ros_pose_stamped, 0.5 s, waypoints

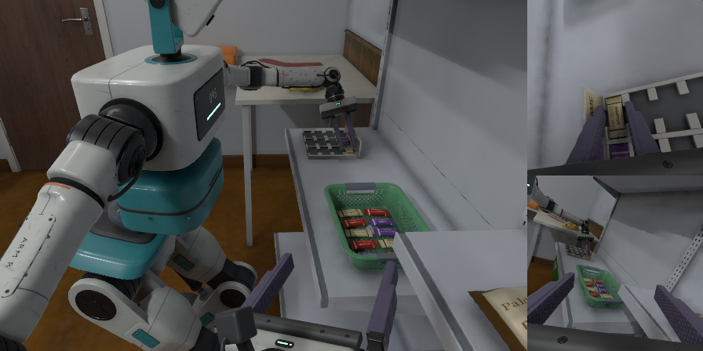R 400 -338 250, 30 95 -7, 92 -27 27, 128. L 477 523 36, 31 -50 -81, -95 -16 -27, 32. Base. Camera 364 -694 589, -14 86 -50, 99 16 -1
right_pose: {position: {x: 0.3996, y: -0.3377, z: 0.2504}, orientation: {x: -0.526, y: -0.509, z: -0.600, w: 0.324}}
right_gripper: {position: 0.1280}
left_pose: {position: {x: 0.4767, y: 0.5235, z: 0.0356}, orientation: {x: 0.702, y: -0.641, z: 0.300, w: 0.084}}
left_gripper: {position: 0.0321}
base: {forward: 0.0000, left: 0.0000, turn_left: 0.000}

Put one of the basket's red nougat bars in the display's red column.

right_pose: {position: {x: 0.3994, y: -0.3379, z: 0.2504}, orientation: {x: -0.526, y: -0.508, z: -0.601, w: 0.323}}
left_pose: {position: {x: 0.4768, y: 0.4703, z: 0.0908}, orientation: {x: 0.772, y: -0.558, z: 0.297, w: 0.067}}
